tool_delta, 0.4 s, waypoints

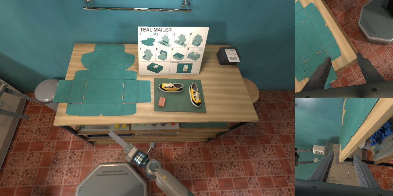R -140 771 171, -77 18 62, 19 98 -6, 53. L -502 632 258, 45 89 5, -35 23 -91, 68. Base. Camera 830, 4 89 45, 100 -4 0

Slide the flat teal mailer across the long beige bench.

R478550512519510508492 L519451555501507489492 B500500500
